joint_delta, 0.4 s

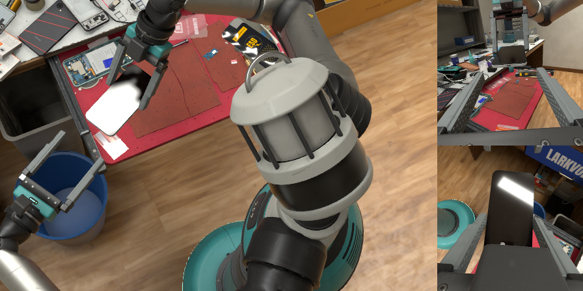R joints 35 55 -21 115 90 -90 -30, 388 -167 273, 16 53 -83, 95 -31 -1, 71. L joints 50 27 -56 62 144 -79 84, 428 -25 261, -25 -97 -2, -97 25 0, 80. Torso joints 230. Camera 125 295 1439, 5 -34 -94, -94 -34 7

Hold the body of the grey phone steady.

R554456467482497472506490 L500500500499500499500500
